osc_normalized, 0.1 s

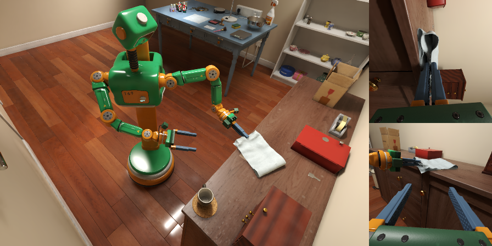R 349 302 829, 9 99 -11, 100 -9 0, 80. L 308 576 821, 82 56 -13, 11 7 99, 3. Camera 908 200 1554, -69 6 -72, 4 100 5

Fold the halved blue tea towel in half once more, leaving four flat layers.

[0.000, 0.000, 0.000, 0.000, 0.000, 0.000, -1.00, 0.000, 0.000, 0.007, -0.043, -0.037, 0.000, 0.90]
